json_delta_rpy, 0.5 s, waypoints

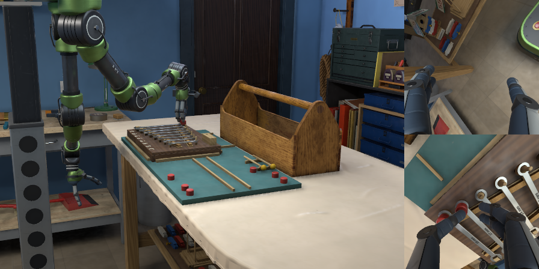R 578 201 1068, -2 -3 -100, -58 -81 4, 23, tips 0 -19 144, 12 21 147, -12 20 146. L 160 451 664, 54 2 -84, -74 -47 -49, 126, tips 0 75 145, 12 -74 147, -12 -74 147. Base. Camera -151 -1919 1528, 35 91 -23, 93 -36 0

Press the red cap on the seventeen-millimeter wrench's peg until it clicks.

{"right": {"position": {"x": -1.1, "y": -2.1, "z": 5.6}, "rotation": {"roll": -0.7, "pitch": 0.6, "yaw": 0.0}, "grip": 0.23, "thumb": {"thumb_x": 0.0, "thumb_y": -6.4, "thumb_z": 2.8}, "index": {"index_x": 0.0, "index_y": 0.0, "index_z": -0.5}, "middle": {"middle_x": 0.0, "middle_y": -0.7, "middle_z": -0.1}}, "left": {"position": {"x": 0.6, "y": 0.1, "z": -0.3}, "rotation": {"roll": 0.0, "pitch": 0.1, "yaw": 0.0}}, "base": {"forward": -0.1, "left": 0.0, "turn_left": 0.0}}
